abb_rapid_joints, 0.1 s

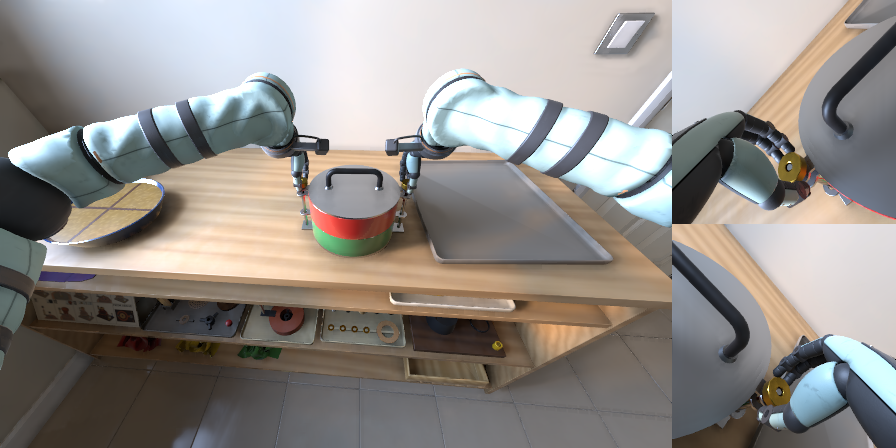R joints 104 53 -67 91 95 -96 90, 642 -114 138, 0 -1 -100, 100 1 0, 33, tips 12 17 105, 20 63 106, 5 62 105. L joints 105 54 -69 91 95 -95 92, 642 116 136, 0 0 -100, -100 -2 0, 30, tips 13 -18 104, 20 -61 105, 5 -61 105. Torso joints 151. Base. Head 4 29. Camera 218 6 415, 72 6 -69, 7 -100 -2
T_ROB_R: MoveAbsJ [103.5,53.1,-66.8,90.5,95.3,-96.0,89.8], vmax, fine, tool0;
T_ROB_R: g_MoveTo 32.6;
T_ROB_R: Set_thumb [12.2,17.5,104.7];
T_ROB_R: Set_index [20.2,62.8,105.7];
T_ROB_R: Set_middle [5.3,62.5,105.3];
T_ROB_L: MoveAbsJ [104.9,53.7,-69.4,90.8,95.4,-95.0,92.3], vmax, fine, tool0;
T_ROB_L: g_MoveTo 30.2;
T_ROB_L: Set_thumb [12.6,-18.1,104.2];
T_ROB_L: Set_index [19.8,-60.9,104.8];
T_ROB_L: Set_middle [4.7,-60.8,104.8];
Set_torso [150.6];
Set_base [0.0,0.0,0.0];
Set_head [3.9,28.9];

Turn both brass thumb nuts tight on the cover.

T_ROB_R: MoveAbsJ [96.5,54.9,-57.6,87.7,100.2,-84.5,52.7], vmax, fine, tool0;
T_ROB_R: g_MoveTo 31.8;
T_ROB_R: Set_thumb [12.4,17.9,104.8];
T_ROB_R: Set_index [20.3,62.2,105.7];
T_ROB_R: Set_middle [5.3,61.4,105.4];
T_ROB_L: MoveAbsJ [111.8,48.5,-77.7,86.1,102.1,-108.7,120.9], vmax, fine, tool0;
T_ROB_L: g_MoveTo 31.1;
T_ROB_L: Set_thumb [12.6,-17.1,104.2];
T_ROB_L: Set_index [19.8,-60.6,104.7];
T_ROB_L: Set_middle [5.2,-61.4,104.8];
Set_head [3.9,29.0];
